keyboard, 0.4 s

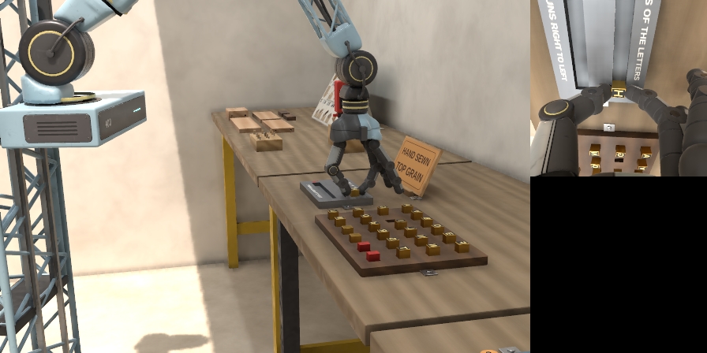R 199 377 1448, -1 100 0, 98 1 19, 15, tips 0 -21 176, 30 99 175, 0 18 178, -30 99 175. Camera 402, -1 23 97, 100 3 0

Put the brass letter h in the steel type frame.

> d1 f1 z3 thumb 0 -5 1 middle 0 6 1
